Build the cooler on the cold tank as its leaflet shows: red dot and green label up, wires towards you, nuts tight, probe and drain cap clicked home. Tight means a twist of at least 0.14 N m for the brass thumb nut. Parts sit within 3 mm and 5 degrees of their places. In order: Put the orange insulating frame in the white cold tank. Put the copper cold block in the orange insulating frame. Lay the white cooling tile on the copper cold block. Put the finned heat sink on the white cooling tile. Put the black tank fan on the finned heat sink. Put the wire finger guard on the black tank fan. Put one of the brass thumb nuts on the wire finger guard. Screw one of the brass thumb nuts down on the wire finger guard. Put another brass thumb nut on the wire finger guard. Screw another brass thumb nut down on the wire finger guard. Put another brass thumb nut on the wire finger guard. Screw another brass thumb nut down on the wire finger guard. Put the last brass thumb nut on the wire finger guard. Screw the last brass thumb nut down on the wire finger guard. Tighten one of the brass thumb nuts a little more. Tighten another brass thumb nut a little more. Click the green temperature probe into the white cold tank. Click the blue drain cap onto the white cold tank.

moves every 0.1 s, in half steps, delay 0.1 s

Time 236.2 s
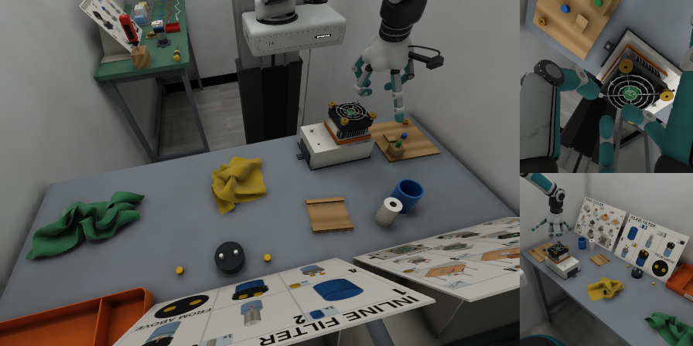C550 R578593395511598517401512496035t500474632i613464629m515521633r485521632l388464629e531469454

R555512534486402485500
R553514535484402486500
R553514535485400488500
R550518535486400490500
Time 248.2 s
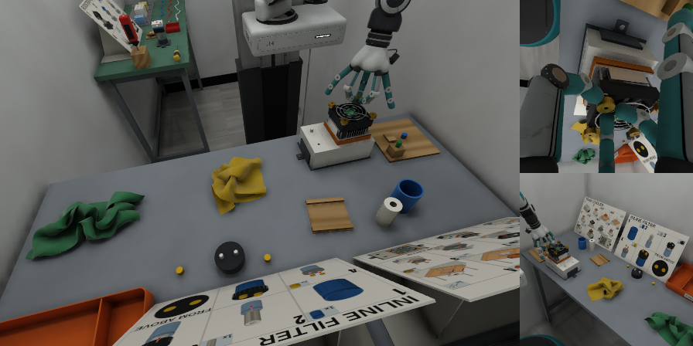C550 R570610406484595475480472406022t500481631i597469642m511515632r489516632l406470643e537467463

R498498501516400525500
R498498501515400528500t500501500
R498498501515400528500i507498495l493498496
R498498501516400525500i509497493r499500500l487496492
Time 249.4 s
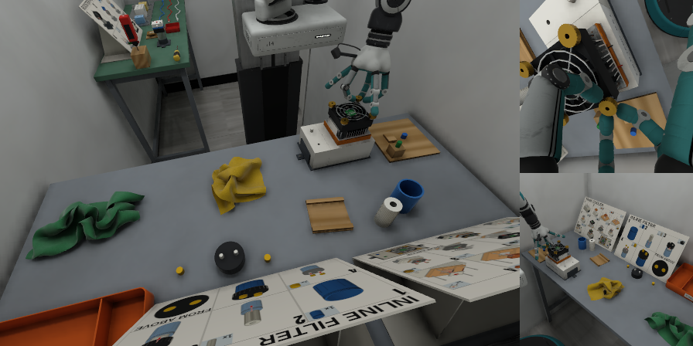C550 R570610406485596475584526547024t500480632i612464630m511516632r488516632l389464631e537467463

R498498501514400526500
R498498501514400526500
R498498501515400528500
R497498499517400527500
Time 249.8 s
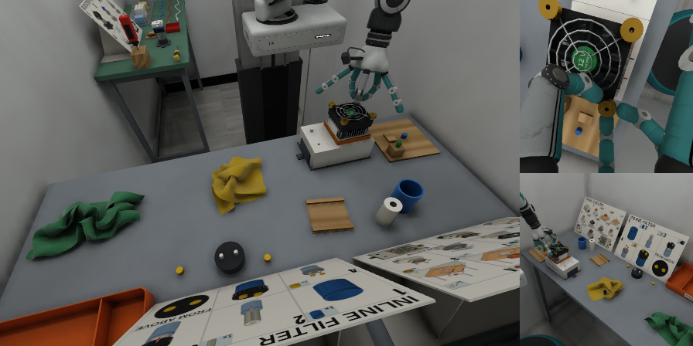C550 R570610406485595475524529593024t500480632i613463629m512516632r488516632l387464629e537467463

R497500502516400525500
R497498502516400525500
R498498501514400526500
R498498501514400526500
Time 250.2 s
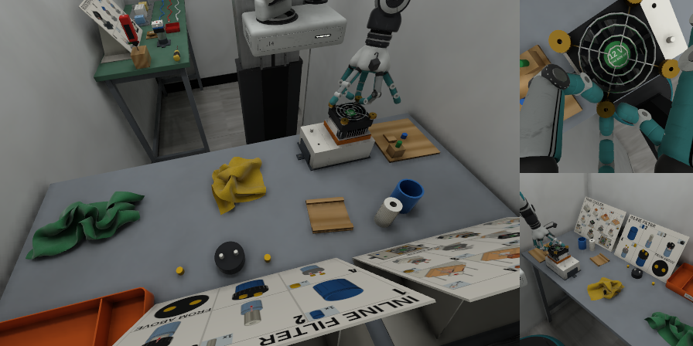C550 R570610406485596475450514586024t500480632i613463629m512516632r488517632l387464629e537467463

R498500501515408524500t500502500m499499500r501499500
R498498501510444515500t500505500m497497500r503496500
hold
Rt500505500m497496500r503496500
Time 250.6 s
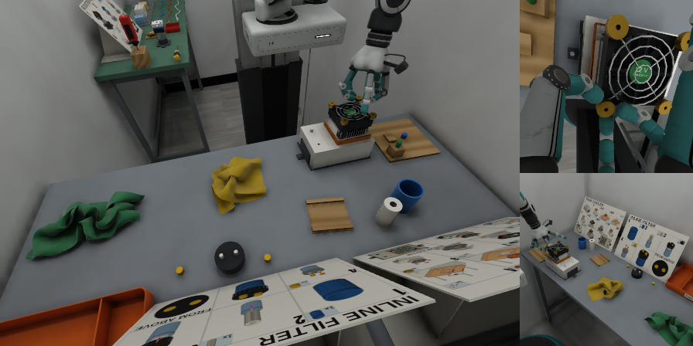C550 R571610406484595475413499549019t500483633i613463629m511515632r490515633l387464629e537467463

Rt500500499m501500500r500499500
Rt500503497i498501502m499499498r501497497l502500502
Rt500505496i494502505m497497497r503495496l504501504
R496498500498510497500t500507495m496496496r504495495l506502505
R496498500491546486500i494502505m497496497l506502505
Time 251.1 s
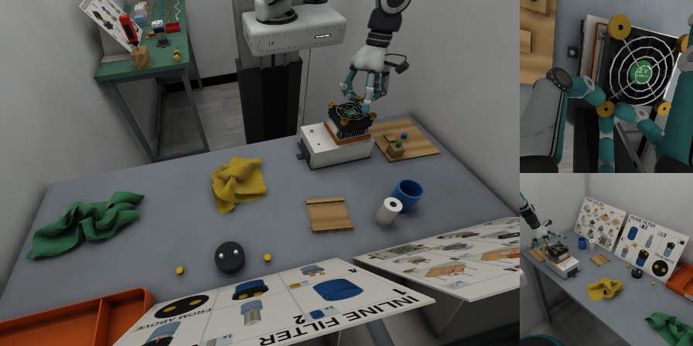C550 R571610406484595475413499550016t500485632i609464632m509513632r490514632l389464631e537467463

R498498501486582478500t500505497i494502505m498497498r503495497l506502505
R498498501486598474500t500506496i494502505l506502505
R498498501485600472500i494502504m497497498r502494497l506502504
R498498501483600473500i494502504l506502504
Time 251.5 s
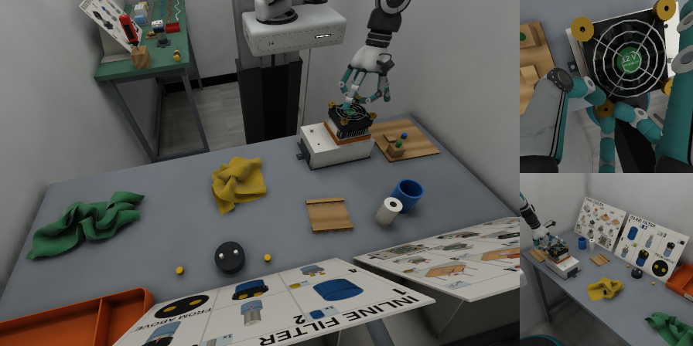C550 R570610406485596475457516589015t500485632i602467638m510512631r492514632l397467637e537467463

R500498500483600473500i494502504m497498498l507502504
R499498498483600473500i493502504r501493497l507502504
R499498498485600472500l507502504
R499498498485600472500m497499499l507502503
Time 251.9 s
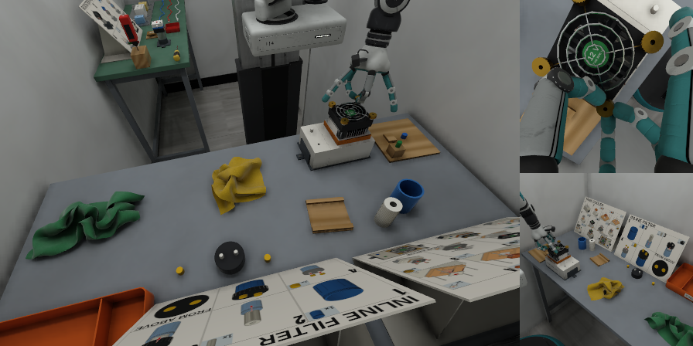C550 R570610406485595475531529591015t500485633i595469643m509511630r492515632l405469642e537467463

R499498498484602475500i496502502l505502503
R499498498484602475500
R500500496483600473500t500506495i497501501m497499500r500491496
R500500496483600473500
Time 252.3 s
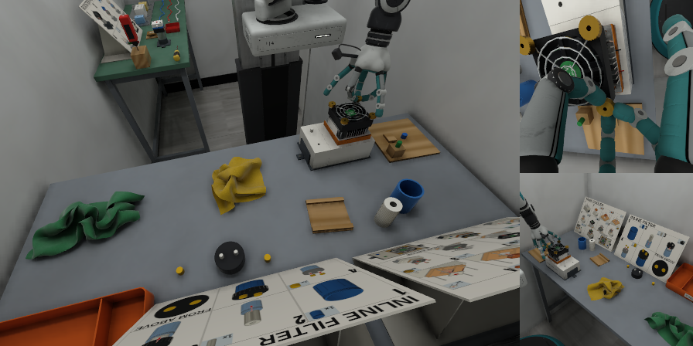C550 R570610407484595475588525541015t500485632i591471645m509512630r492515633l410471645e537467463

R498498497485600472500
R498498497485600472500
R497500495483600473500
R497500495484600475500
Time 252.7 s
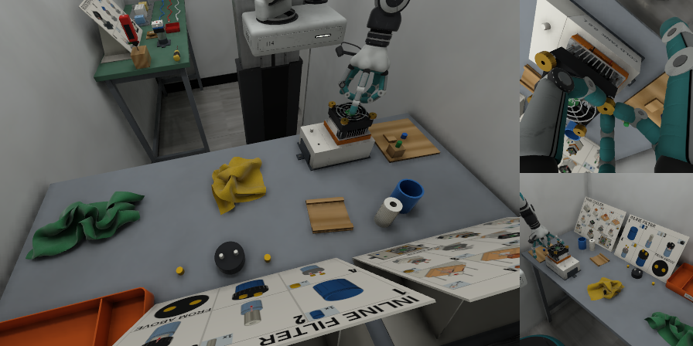C550 R571610407485596475594507468015t500486632i589471645m510512631r492514633l411471645e537467463

R498498497485600472500
R496498498485602472500r500491494
R496498498485602472500
R498500497483600473500t500505497m495498498r503494495
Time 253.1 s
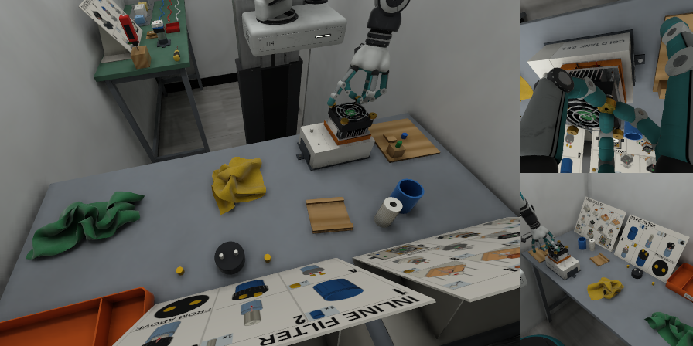C550 R570610406485596475547485413014t500486631i589471645m510513632r489511632l411471645e537467463

R498500497483600473500m494498497r504497497
R498500497485600472500
R498500497485600472500
R498500497486600474500m495497496r503498498
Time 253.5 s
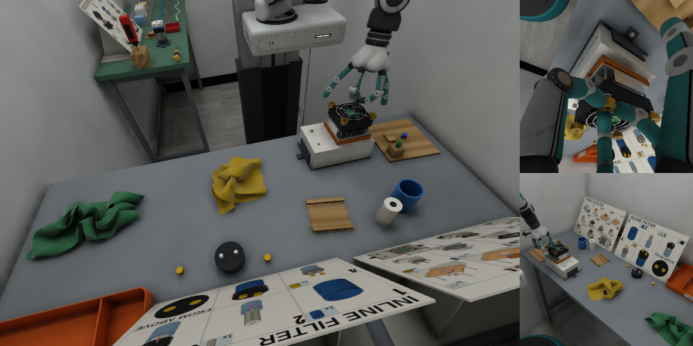C550 R570610407485596475473471408014t500486631i589471645m510513633r490510631l411471645e537467464

R498502497486600474500
R497502495483602473500
R497502495483602473500t500505498m496496496r504499498
R497502495483600473500
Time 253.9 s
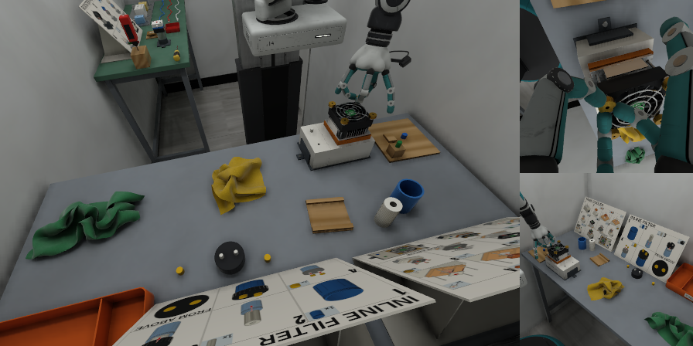C550 R571610407484595475414474456014t500486631i589471645m509513632r490510631l411471645e537467464

R497502495487588475500t500503498m498497498r503499499
R496502498493550485500t500501499m499500500r501499500
R496500498500504500500t500500499m500501500r500499500
R496500498507452515500t500500499m500501500r499500500
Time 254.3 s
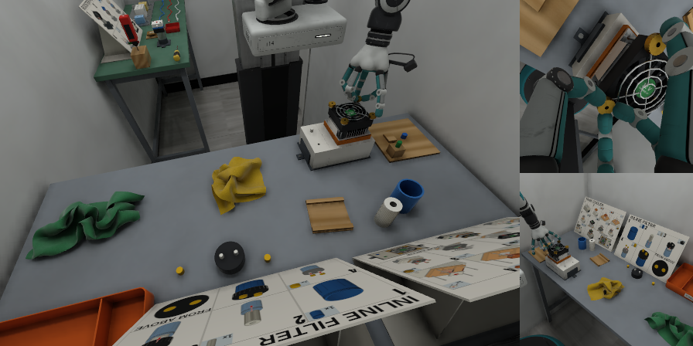C550 R571610406485596475401485505015t500485632i589471645m509513632r490511631l411471645e537467463

R496502498512414523500t500499499m501501500
R497502499516398525500m501502500r500501500
R496500500517396527500t500498500m502502500r500502500
R496500500517398527500
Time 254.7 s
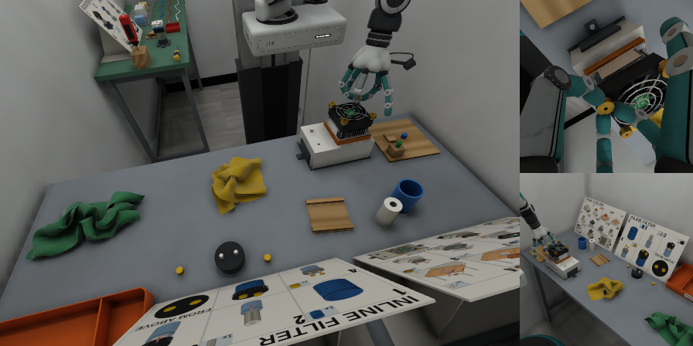C550 R571610406485596475419473447018t500483630i589471645m510515632r487511631l411471645e537467463

R496500500517398527500r500502499
R497498499515400528500r500501500
R497498499514400526500
R498498501516400525500
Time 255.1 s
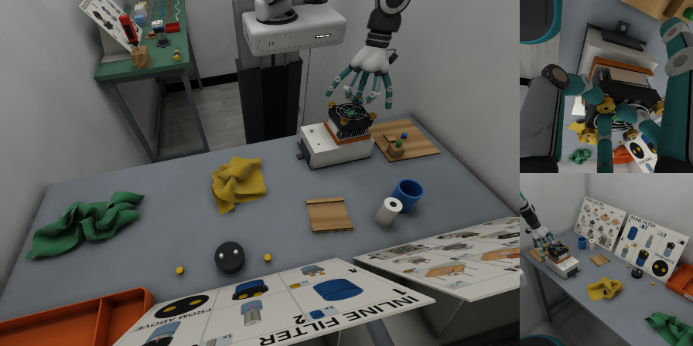C550 R570610406484595475483472406021t500481631i589471645m511516632r488513631l411471645e537467463

R497498502517400527500t500501500r500499500
R498498501515400528500
R498500501514398526500i507498497r501500500l493498496
R498500501516398525500t500499501i515495492r501502501l487496492
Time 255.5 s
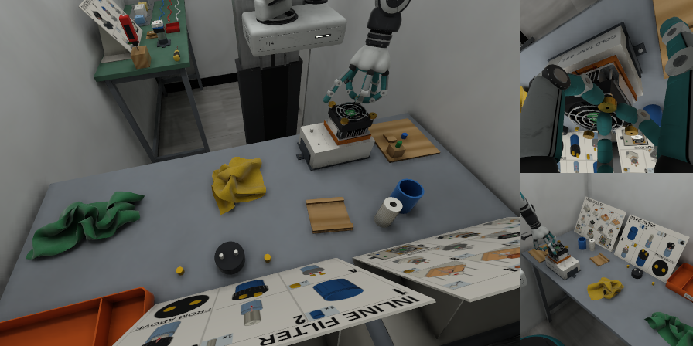C550 R570610406484595474556487418021t500482631i590471645m511516632r487513631l411471645e537467463

R498498501517400527500i514496492l487495492
R498498501515400528500i510497493r500502501l488496492
R498498501515400528500i507498494l490496493
R497498502516400525500i507498494r500501501l492497494
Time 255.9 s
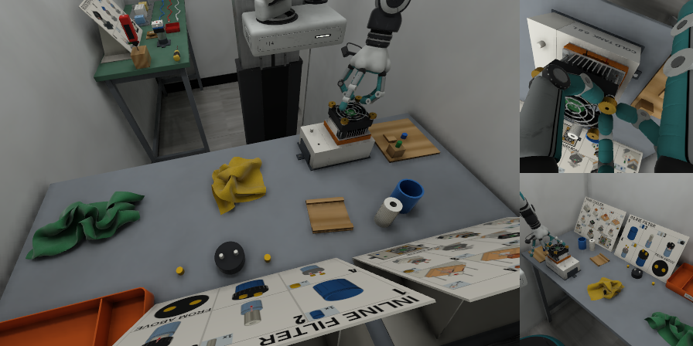C550 R570610406484595475597510478022t500481632i603467638m511516632r488515632l396466636e537467463

R498498501516400525500t500499501i507497493r500501501l494498495
R497498499516400525500
R497498499515400528500i506498495m501500500
R497498502515400528500m501500501
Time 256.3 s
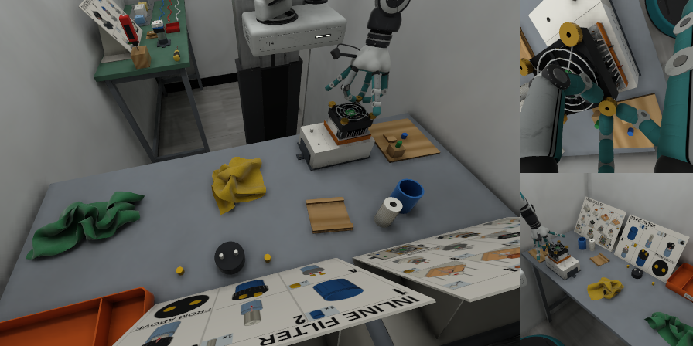C550 R570610406485596475582526550023t500480633i606465635m511516632r488516632l389464631e537467463

R497500502514400526500
R498500501516400525500i504499496
R498498501517398527500
R498498501517398527500l499500499
